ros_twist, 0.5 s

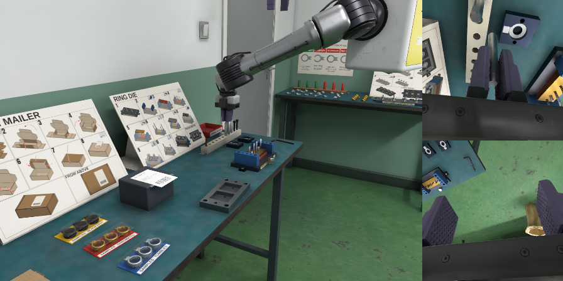R 598 -170 1394, 0 0 -100, 0 -100 0, 94. L 562 203 920, 0 0 -100, -96 -28 -1, 11. Base. Camera -418 1217 1271, 69 -65 -31, -68 -73 0

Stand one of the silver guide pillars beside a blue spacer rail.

right_twist: {linear: {x: 0.000, y: 0.000, z: 0.000}, angular: {x: 0.00, y: 0.00, z: 0.00}}
right_gripper: {position: 0.094}
left_twist: {linear: {x: -0.228, y: 0.004, z: 0.032}, angular: {x: 0.00, y: 0.00, z: 0.00}}
left_gripper: {position: 0.000}
cmd_vel: {linear: {x: 0.000, y: 0.000}, angular: {z: 0.000}}
